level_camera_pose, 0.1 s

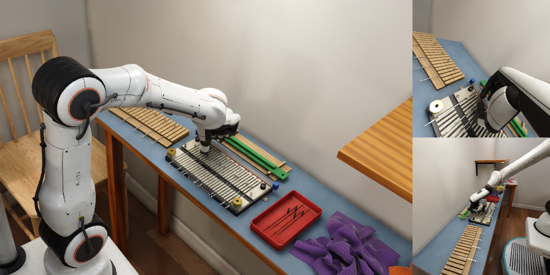R 80 893 1082, 0 100 8, 29 -8 95, 2, tips 24 50 155, 26 84 157, 9 61 105, -14 57 94, -31 56 84. Base. Camera 936, 5 62 78, 100 -8 0
R520723520500600508529492595002t500500500i500500500m500500500r500500500l500500500 B500500500

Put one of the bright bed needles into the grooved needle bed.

R513724528498600509502491600002
